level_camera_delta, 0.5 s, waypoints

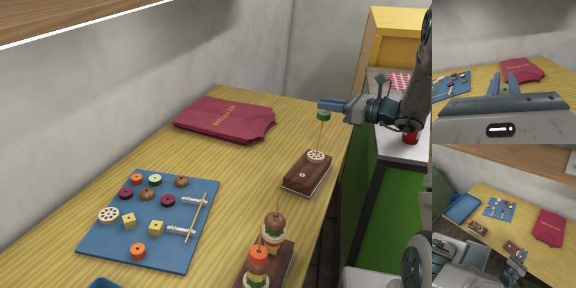R 309 424 898, -81 13 57, 57 1 82, 17. Base. Camera 657, 0 53 85, 100 0 0

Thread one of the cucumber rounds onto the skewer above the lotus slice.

R500585500504500505500 B500500500
